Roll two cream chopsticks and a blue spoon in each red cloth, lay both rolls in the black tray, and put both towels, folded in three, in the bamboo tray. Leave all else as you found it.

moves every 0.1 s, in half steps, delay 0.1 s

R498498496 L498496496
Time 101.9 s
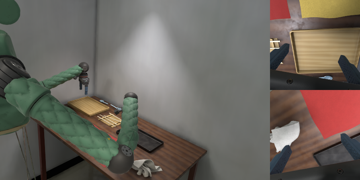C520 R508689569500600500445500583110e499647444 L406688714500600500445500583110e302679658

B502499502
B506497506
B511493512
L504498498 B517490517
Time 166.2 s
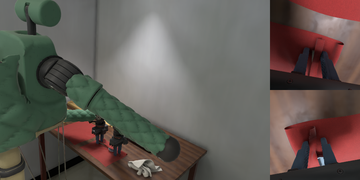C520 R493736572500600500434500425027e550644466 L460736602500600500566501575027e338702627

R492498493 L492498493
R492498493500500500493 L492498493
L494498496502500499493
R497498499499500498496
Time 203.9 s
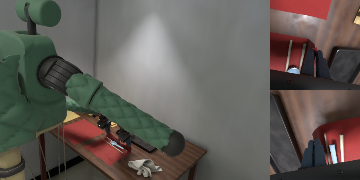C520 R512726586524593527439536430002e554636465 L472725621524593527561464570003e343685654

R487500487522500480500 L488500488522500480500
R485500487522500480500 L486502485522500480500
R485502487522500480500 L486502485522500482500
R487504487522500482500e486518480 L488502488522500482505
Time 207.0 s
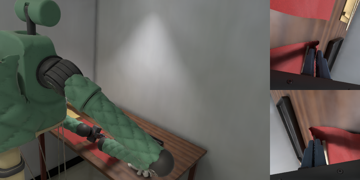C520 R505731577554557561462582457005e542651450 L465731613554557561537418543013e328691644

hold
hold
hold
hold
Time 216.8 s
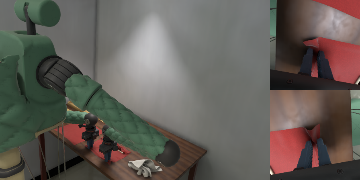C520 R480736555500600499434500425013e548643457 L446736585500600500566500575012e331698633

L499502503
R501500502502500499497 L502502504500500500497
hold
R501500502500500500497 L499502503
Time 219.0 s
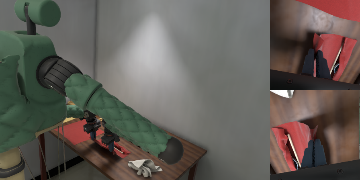C520 R485720561511599512435516426002e551638455 L452720591511599512565484574007e336696638

R519466524498500501500 L519466524498500501500
R520470528496500504500e514480524 L522468527495500503500
R524474531494500505500 L524474531494498505500
R524478531494500505500 L524480531494500505500e534486519
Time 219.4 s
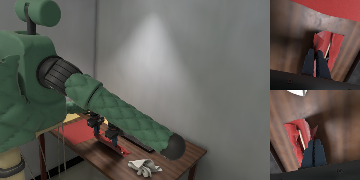C520 R490713566509599510435514425002e553634459 L457713596510599510565486575007e342694641

R524480531492500506500 L525482532492500506500e536472538
R525484532490500507500 L525484532490500507500e540462549
R525490532488500508500 L525488532489500510500e539458552
R525492532490500507500 L525492532489500510500e536456551
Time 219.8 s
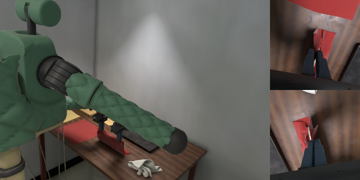C520 R496709573504600504434506425002e555632464 L463709603504600504566494575007e349688648

R525494532491500509500 L525494532488500508500e536454549
R527498531489500510500 L525498532488500508500e535454548
R528502533489500510500 L525502532488500508500e536454545
R525504532489500510500 L526504534489500510500e535456539
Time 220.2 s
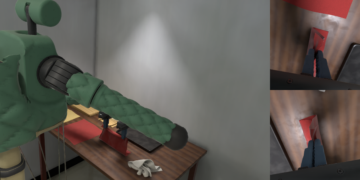C520 R503709580497600496434495425002e557631471 L469709610497600496566505575007e356679659

R524508531488500508500 L525508532489500510500e533472522
R524510531488500508500 L524510531488500508500
R520518528490500507500 L520518528490500507500
R520524526492500506500 L520524528492498506500
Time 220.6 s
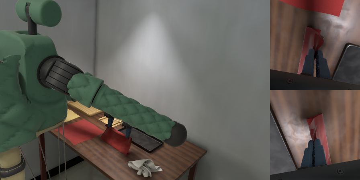C520 R509711588489599487435483426002e557632479 L475711617489599487565517574007e362672664

R519528524492500506500 L519528524492500506500
R517530521492500506500 L515530522492500506500
R512532516492500506500 L512532516492500506500
R511530513494500505500 L509530513494500505500
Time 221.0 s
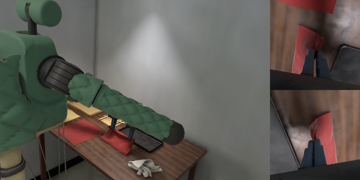C520 R513718593484597481436475427002e556635485 L480718623484597481563525573007e366673663

R507522510496500504500 L504524509496500504500
R503514505496500502500 L501516506
R499506503 L499508503498500501500
R498500501
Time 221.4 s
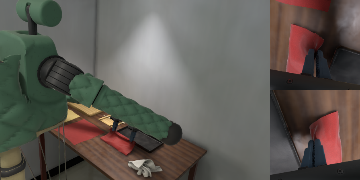C520 R515724595480595477437469428002e555638489 L482724625480595477562530572007e368674662

hold
hold
R501500502 L501500502
R503504505 L503504505
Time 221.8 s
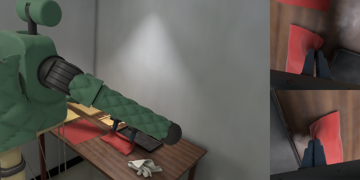C520 R516724595480595477437469428002e555638489 L482724625480595476562531572007e368674661

R504508509 L504508509
R504510509 L504510509
R504512507 L504512507
R502514504 L502514504502500499500
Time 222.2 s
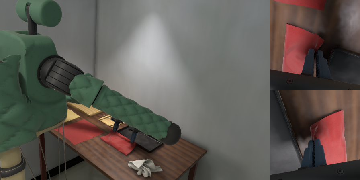C520 R517727597480595477437469428002e554639491 L484727627480595476562531572007e369674661

R500514500504500498500 L498514501504500498500
R497512499504500496500 L497512499506500495500
R496512496506500495500 L495512498506500495500
R494512496506500495500 L495512498506500495500
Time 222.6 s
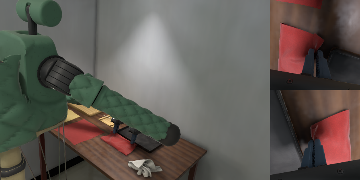C520 R517730598482596479437472428002e553640491 L484730627482596479563528573007e369674661

R496508496 L496508497
R496504497501500497500e500500509 L496506497503500496500
R497502499
hold
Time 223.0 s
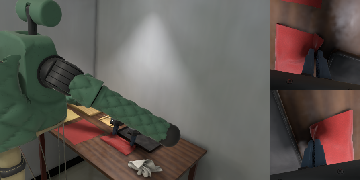C520 R517732597484597481436475427002e553641490 L483733627485597482564524573007e367675660

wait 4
R497496499
hold
R497496499
hold
hold
R497496499502500499514 L497496499500500500510
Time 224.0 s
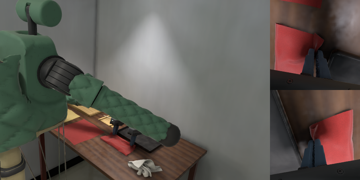C520 R517732597484597481436475427002e553641490 L483733627485597482564524573007e367675660

hold
R497496499
hold
R498496501
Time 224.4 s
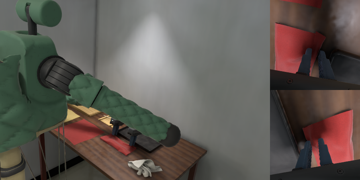C520 R517732597484597482436476427016e553640489 L483732627485597482564524573017e367675660

hold
hold
hold
hold
R499482503503500496500 L499480503503500496500
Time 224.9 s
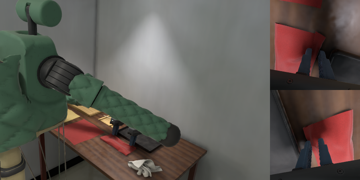C520 R517732597484597482436476427016e553640489 L483733627485597482564524573017e367675660

R500466504508500494504 L500466504508500494500
R498458505511500490500 L497460508511500490500
R493460504513500489516 L495460507513500489504
R486468503511500490500 L487468511511500490500
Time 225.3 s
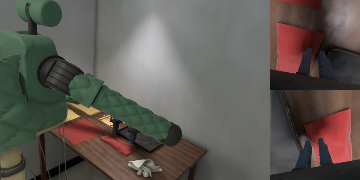C520 R517727598489598487435482426020e555638487 L484727628489598486565517574017e366674662

R477478503508500494513 L481478512508500494507
R465482502506500495500 L473484518506500495500
R455484500504500496512 L464484522506500495503
R442486495506500495500 L452486526506500495500
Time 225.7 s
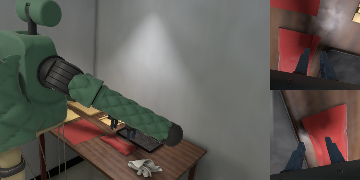C520 R513721598494600494434491425045e555637486 L480722631495600493565508575024e361671666

R434488493506500495510 L447490528504500496500
R428492491504500496500 L445492529504500496500
R431494492504500496505e493514521 L446492527504500496504
R445496493504500496500 L455494522504500496500
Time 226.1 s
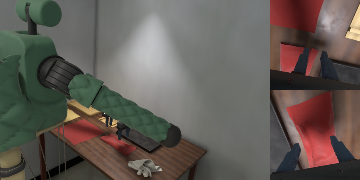C520 R499719597498600498434497425067e554640487 L470720637499600498565503576027e348669669

R459496494 L468498516
R476498496 L481498507
hold
hold
